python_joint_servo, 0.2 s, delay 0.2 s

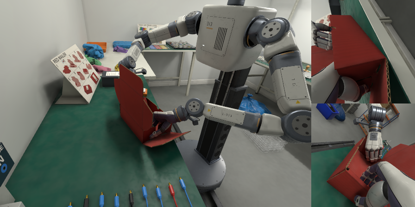R joints 58 48 -82 98 103 -39 -69, 497 -93 51, 21 19 -96, -11 98 16, 33, tips 15 23 125, 21 72 126, 4 71 125, -12 71 122, -28 73 109. L joints 24 44 -61 113 4 -37 -21, 514 114 24, 77 17 -62, -16 98 7, 0, tips 14 -41 123, 20 -53 125, 3 -51 125, -12 -50 121, -26 -50 108. Torso joints 731. Base. Camera 773 556 496, -45 -73 -52, -87 49 6
right.servo_j([1.011, 0.830, -1.439, 1.711, 1.796, -0.685, -1.208])
right.gripper.move(0.033)
right.move_thumb(0.015, 0.023, 0.125)
right.move_index(0.021, 0.072, 0.126)
right.move_middle(0.004, 0.071, 0.125)
right.move_ring(-0.012, 0.071, 0.122)
right.move_little(-0.028, 0.073, 0.109)
left.servo_j([0.418, 0.774, -1.070, 1.981, 0.069, -0.654, -0.374])
left.gripper.move(0.000)
left.move_thumb(0.014, -0.041, 0.123)
left.move_index(0.020, -0.053, 0.125)
left.move_middle(0.003, -0.051, 0.125)
left.move_ring(-0.012, -0.050, 0.121)
left.move_little(-0.026, -0.050, 0.108)
torso.move(0.731)
base.move(0.000, 0.000, 0.000)

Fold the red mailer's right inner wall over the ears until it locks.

right.servo_j([1.110, 0.764, -1.595, 1.716, 1.518, -0.688, -0.897])
right.gripper.move(0.031)
right.move_index(0.021, 0.068, 0.125)
right.move_middle(0.003, 0.070, 0.125)
left.servo_j([0.406, 0.770, -1.065, 1.968, 0.045, -0.642, -0.369])
left.move_thumb(0.018, -0.077, 0.103)
left.move_index(0.019, -0.032, 0.114)
left.move_middle(0.005, -0.038, 0.117)
left.move_ring(-0.011, -0.044, 0.117)
torso.move(0.729)
